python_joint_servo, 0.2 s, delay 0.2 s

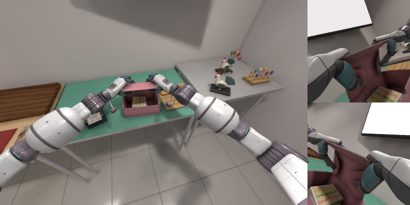R joints 55 41 -41 106 34 -16 20, 798 -71 170, 57 49 -67, 56 36 74, 24, tips 21 34 152, 29 80 154, 6 78 153. L joints 62 45 -53 105 20 -12 41, 795 51 167, 54 -51 -67, -55 38 -74, 29, tips 21 -35 152, 29 -84 154, 6 -83 154. Torso joints 473. Base. Head -8 46. Camera 199 -11 635, 69 -10 -72, -14 -99 0
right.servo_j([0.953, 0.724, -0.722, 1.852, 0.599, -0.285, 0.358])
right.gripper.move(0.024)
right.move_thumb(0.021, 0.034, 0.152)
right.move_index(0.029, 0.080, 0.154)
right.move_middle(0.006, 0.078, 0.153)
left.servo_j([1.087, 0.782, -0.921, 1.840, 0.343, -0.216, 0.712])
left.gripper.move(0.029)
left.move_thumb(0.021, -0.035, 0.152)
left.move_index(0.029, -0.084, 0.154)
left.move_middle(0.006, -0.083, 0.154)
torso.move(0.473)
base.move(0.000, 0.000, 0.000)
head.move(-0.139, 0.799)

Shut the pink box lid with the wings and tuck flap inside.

right.servo_j([0.802, 0.671, -0.643, 1.837, 0.431, -0.050, 0.255])
right.gripper.move(0.021)
right.move_thumb(0.020, 0.034, 0.153)
right.move_index(0.030, 0.075, 0.154)
right.move_middle(0.006, 0.077, 0.153)
left.servo_j([0.845, 0.679, -0.709, 1.830, 0.116, -0.039, 0.597])
left.gripper.move(0.010)
left.move_thumb(0.021, -0.040, 0.152)
left.move_index(0.029, -0.079, 0.153)
left.move_middle(0.006, -0.081, 0.154)
head.move(-0.138, 0.799)
